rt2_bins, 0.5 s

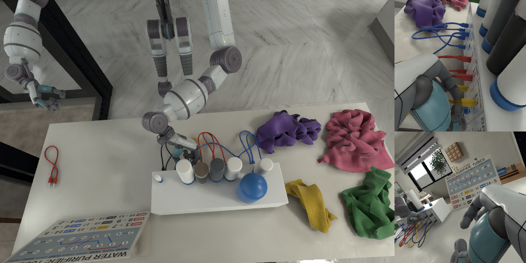R 471 -478 184, 9 90 -42, 98 -1 18, 11, tips 24 36 133, 26 80 136, 9 54 93. L 797 93 86, 64 -3 -77, 24 -94 24, 0, tips 21 -45 133, 27 -70 137, 9 -56 78. Base. Camera 1054 165 970, -43 -2 -90, 5 100 -5

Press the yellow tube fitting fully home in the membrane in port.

0 128 128 128 128 128 128 231 128 128 128 128 128 128 128 128 128 129 128 128 128 128 133 254 128 128 128 128 128 128 128 128 128 128 128 128
